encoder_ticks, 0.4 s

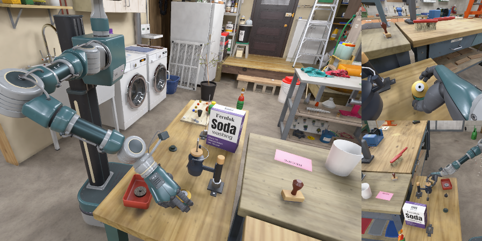R joints 82 91 -114 101 -160 26 -49, 509 -483 37, 49 33 -80, 57 -82 1, 57, tips 15 11 124, 24 83 125, 6 83 125, -10 40 66, -21 39 60. Torso joints 603. Camera 539 -923 558, -10 87 -49, 99 14 5
2978,3080,753,3202,226,2340,1492,57,15,11,124,24,83,125,6,83,125,-10,40,66,-21,39,60,603

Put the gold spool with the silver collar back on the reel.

2970,3073,747,3196,198,2337,1524,54,15,14,124,24,80,125,6,80,125,-10,40,65,-21,39,60,603
